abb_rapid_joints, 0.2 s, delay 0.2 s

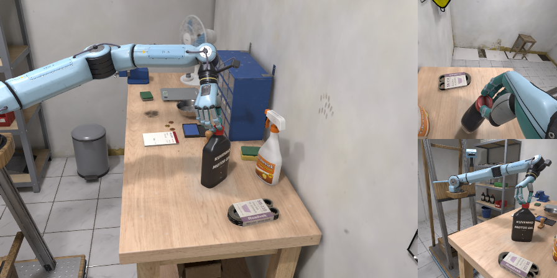R joints -35 76 -87 54 39 84 107, 958 -73 1117, 33 -14 -93, -48 -88 -4, 22, tips 12 31 122, 24 65 126, 4 71 126, -12 62 122, -28 64 110. Torso joints 701. Camera 710 -1073 1649, 19 85 -50, 98 -18 6
MoveAbsJ [-35.4,76.0,-87.0,54.2,39.1,84.0,107.3], vmax, fine, tool0;
g_MoveTo 22.3;
Set_thumb [12.2,30.8,122.3];
Set_index [24.0,64.9,125.5];
Set_middle [3.8,71.4,126.3];
Set_ring [-12.3,62.1,121.7];
Set_little [-27.7,63.9,109.7];
Set_torso [701.3];

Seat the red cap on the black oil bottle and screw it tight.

MoveAbsJ [-36.7,73.7,-86.3,56.9,38.1,80.3,100.3], vmax, fine, tool0;
g_MoveTo 78.7;
Set_thumb [15.3,-1.2,123.8];
Set_index [21.7,93.6,124.8];
Set_middle [3.8,92.7,124.9];
Set_ring [-12.4,91.5,122.0];
Set_little [-28.2,92.9,108.5];
